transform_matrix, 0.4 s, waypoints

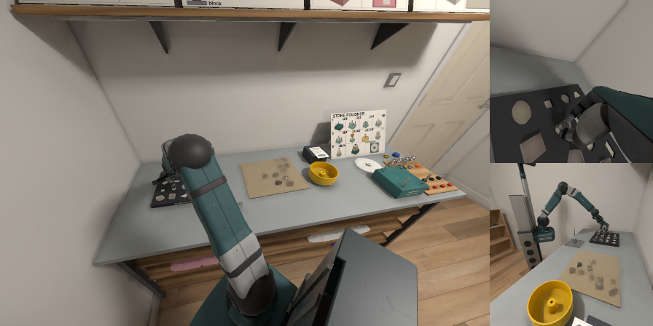R 668 -120 809, 0 1 -100, 97 -23 0, 7, tips 14 31 124, 15 62 125, 7 45 63. Base. Head -51 39. Camera -6 106 1443, 49 -60 -63, -78 -63 0
matrix: 0.232 0.973 0.004 0.668 0.973 -0.232 0.010 -0.120 0.011 0.002 -1.000 0.809; gripper: 0.007; thumb: 0.014 0.031 0.124; index: 0.015 0.062 0.125; middle: 0.007 0.045 0.063
base: 0.000 0.000 0.000
head: -0.891 0.680

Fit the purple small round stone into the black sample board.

matrix: 0.240 0.971 0.006 0.667 0.970 -0.240 0.023 -0.119 0.023 0.001 -1.000 0.807; gripper: 0.000; thumb: 0.015 0.038 0.123; index: 0.016 0.055 0.123
head: -0.890 0.681
